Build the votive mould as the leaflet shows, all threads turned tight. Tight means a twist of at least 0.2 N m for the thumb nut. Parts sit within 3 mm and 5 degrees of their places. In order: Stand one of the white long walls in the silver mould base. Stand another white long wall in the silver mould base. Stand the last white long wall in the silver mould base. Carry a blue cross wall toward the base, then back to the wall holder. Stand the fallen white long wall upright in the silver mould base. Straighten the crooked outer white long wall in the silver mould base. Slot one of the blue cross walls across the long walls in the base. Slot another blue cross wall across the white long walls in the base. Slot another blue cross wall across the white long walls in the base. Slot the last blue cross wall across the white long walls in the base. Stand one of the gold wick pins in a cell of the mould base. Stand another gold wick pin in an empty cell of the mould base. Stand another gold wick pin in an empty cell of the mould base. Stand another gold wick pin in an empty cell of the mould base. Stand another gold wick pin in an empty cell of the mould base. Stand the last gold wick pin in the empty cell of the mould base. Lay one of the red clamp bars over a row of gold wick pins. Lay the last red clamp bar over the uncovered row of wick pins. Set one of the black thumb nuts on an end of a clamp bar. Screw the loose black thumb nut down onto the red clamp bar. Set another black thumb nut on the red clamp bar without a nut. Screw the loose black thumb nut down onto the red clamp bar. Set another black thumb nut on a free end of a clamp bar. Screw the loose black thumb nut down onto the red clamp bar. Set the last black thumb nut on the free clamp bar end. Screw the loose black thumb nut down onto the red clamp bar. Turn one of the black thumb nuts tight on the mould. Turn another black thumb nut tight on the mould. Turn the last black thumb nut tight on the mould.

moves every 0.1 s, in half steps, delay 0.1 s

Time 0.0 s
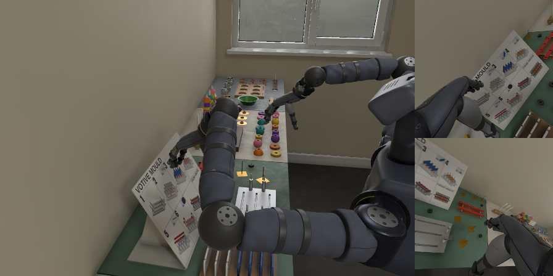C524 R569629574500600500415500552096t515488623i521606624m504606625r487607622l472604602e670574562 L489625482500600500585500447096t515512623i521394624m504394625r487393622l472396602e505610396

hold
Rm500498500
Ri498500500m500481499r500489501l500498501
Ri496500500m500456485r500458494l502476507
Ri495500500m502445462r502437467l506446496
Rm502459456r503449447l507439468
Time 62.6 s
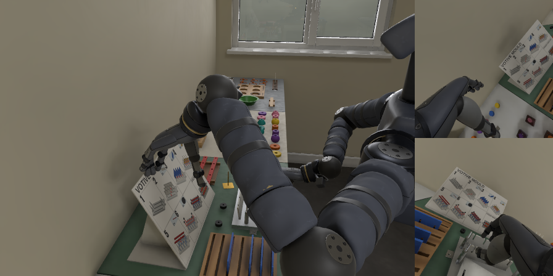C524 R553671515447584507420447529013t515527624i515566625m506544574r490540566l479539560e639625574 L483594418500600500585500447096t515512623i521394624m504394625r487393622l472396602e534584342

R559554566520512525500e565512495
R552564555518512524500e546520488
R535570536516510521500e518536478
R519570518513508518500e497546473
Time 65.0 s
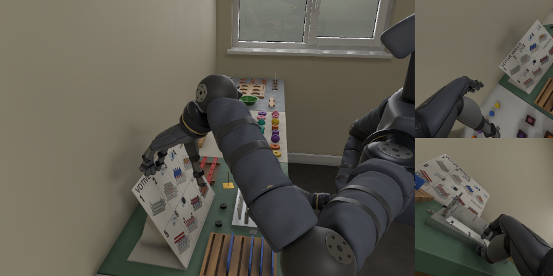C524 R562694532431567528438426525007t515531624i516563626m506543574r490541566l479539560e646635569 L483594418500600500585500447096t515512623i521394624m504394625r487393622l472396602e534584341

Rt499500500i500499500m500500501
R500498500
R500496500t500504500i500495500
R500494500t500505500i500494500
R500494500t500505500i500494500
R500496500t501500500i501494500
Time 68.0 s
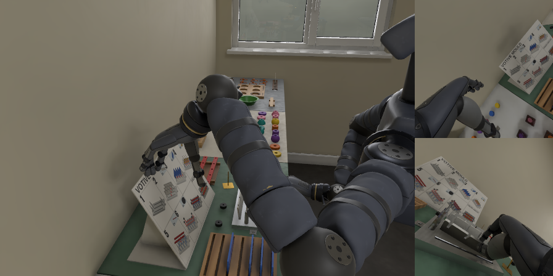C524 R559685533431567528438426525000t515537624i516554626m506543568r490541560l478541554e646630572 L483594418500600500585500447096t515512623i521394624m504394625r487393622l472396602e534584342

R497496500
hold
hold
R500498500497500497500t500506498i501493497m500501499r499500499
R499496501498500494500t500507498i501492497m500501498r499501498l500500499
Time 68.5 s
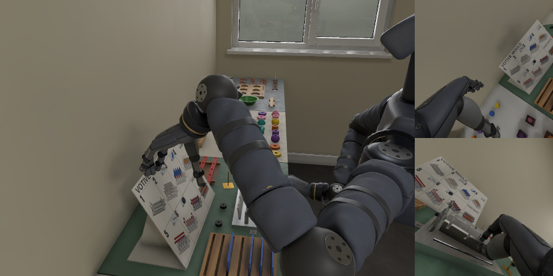C524 R559685533431567528437426525000t515537624i516553626m506543568r490541560l478541554e646630572 L483594418500600500585500447096t515512623i521394624m504394625r487393622l472396602e534584342

R497494503497498487500m500500497l500501498
R498492504497496481500t500508498m500500497r500501498
R497488505494496476500
R494488505493496474500
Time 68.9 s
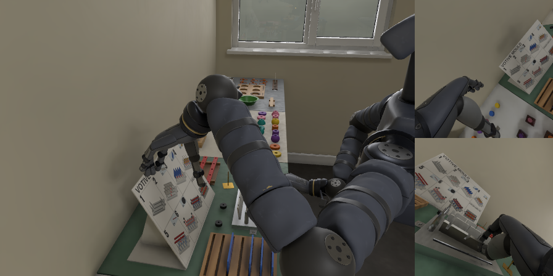C524 R559684534439575525429434526000t515538624i516553625m506544565r490542558l478541552e647625575 L483594418500600500585500447096t515512623i521394624m504394625r487393622l472396602e534584342

R494488505492494473500e496458520
R494488505492494470500
R494488505492494470500
R493488504492494470500
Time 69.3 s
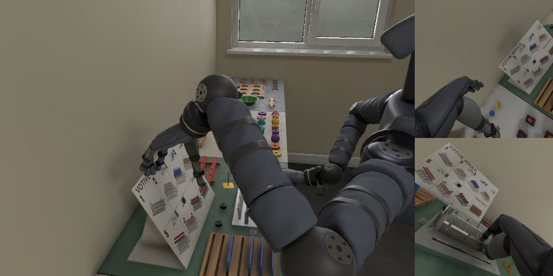C524 R558681535455588518416452526000t514538624i516553625m506544564r490542557l478541552e646617578 L483594418500600500585500447096t515512623i521394624m504394625r487393622l472396602e534584342

R491488505492494470500
R491488505492494470500
R491492505492494470500
R493492504492496473500
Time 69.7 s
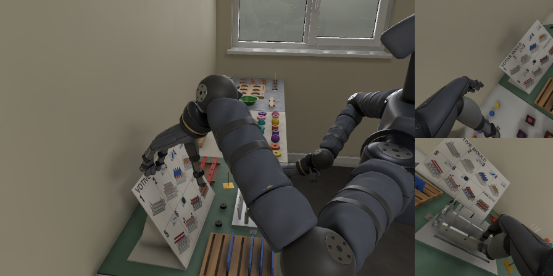C524 R557680535475596510407473525000t514538624i516553625m506544564r490542557l478541552e643610581 L483594418500600500585500447096t515512623i521394624m504394625r487393622l472396602e534584342

R493494504493496477500e474466507
R494494502494496478500t502507498i501491497r500500499
R496496501497498484500
R499498501496498490500
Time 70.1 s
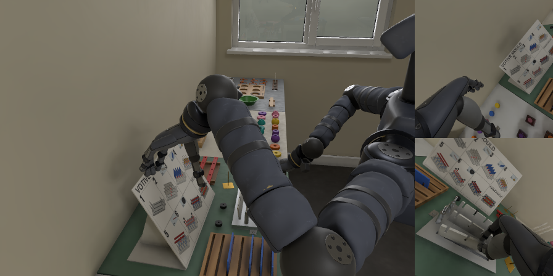C524 R556678536491599505403490523000t514538624i516553625m506544564r490542557l478541552e638604582 L483594418500600500585500447096t515512623i521394624m504394625r487393622l472396602e534584342

hold
hold
hold
hold
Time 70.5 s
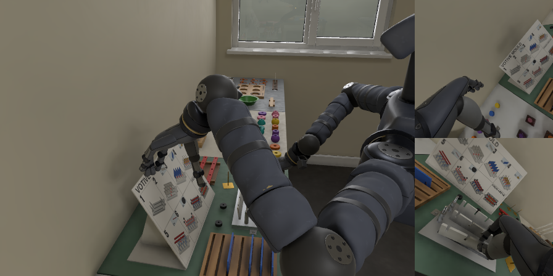C524 R556678536494600503403493522000t515538624i516553626m506544564r490542557l478541552e638603582 L483594418500600500585500447096t515512623i521394624m504394625r487393622l472396602e534584342

R499500499500504497500
R497502500499508496500
R499502501499510496500
R500502500499510496500i501492497
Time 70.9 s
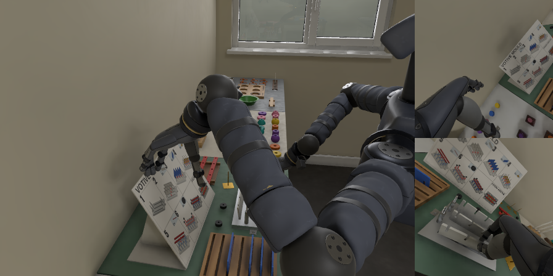C524 R556679536496600503404495526000t515538624i516553626m506544564r490542557l478541552e636603582 L483594418500600500585500447096t515512623i521394624m504394625r487393622l472396602e534584342

R499504499
R499508499
R500510500
R500508500
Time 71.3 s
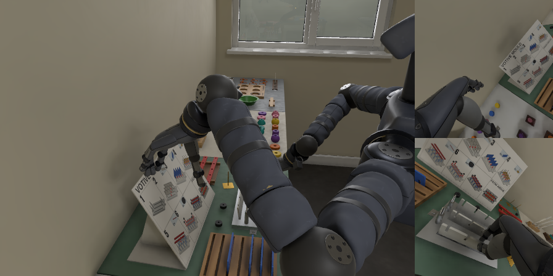C524 R556680536497600503404497529000t515538624i516553625m506544564r490542557l478541552e635605581 L483594418500600500585500447096t515512623i521394624m504394625r487393622l472396602e534584342

R500506500
R500506500497500500500
hold
R500504500497500500500
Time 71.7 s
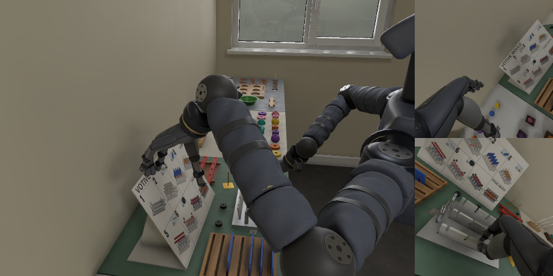C524 R556682536498600502404497529000t515538624i516553625m506544564r490542557l478541552e635605581 L483594418500600500585500447096t515512623i521394624m504394625r487393622l472396602e534584342

R500504500
R501506501497500500500
R501506501
R501506501499500501500
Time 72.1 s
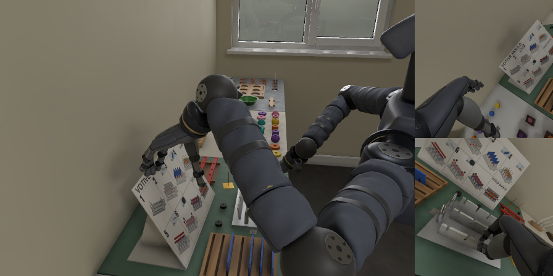C524 R556683536498600500404498529000t515538624i516553625m506544564r490542557l478541552e636606581 L483594418500600500585500447096t515512623i521394624m504394625r487393622l472396602e534584342

R500504500
hold
hold
Rt501504499i501496499
Rt501500500i500499500
